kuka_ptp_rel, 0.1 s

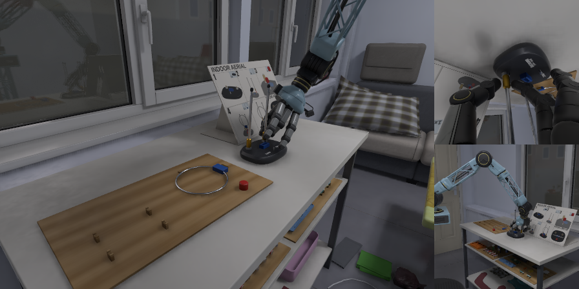R joints 23 51 -1 95 49 52 148, 756 -130 59, 17 57 -81, -89 43 12, 19, tips 0 -23 175, 30 97 175, 0 19 177, -30 97 175. Torso joints 473. Camera 152 457 352, 78 -50 -38, -54 -84 0

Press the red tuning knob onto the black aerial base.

PTP_REL {A1 0.18, A2 -0.19, A3 -0.14, A4 -0.01, A5 -0.15, A6 0.31, A7 -0.01}
GRIP(33.3)
SET_thumb({thumb_x 0.0, thumb_y -4.4, thumb_z 1.0})
SET_index({index_x 0.0, index_y 3.8, index_z -3.4})
SET_middle({middle_x 0.0, middle_y 3.5, middle_z 1.0})
SET_ring({ring_x 0.0, ring_y 4.8, ring_z -3.4})
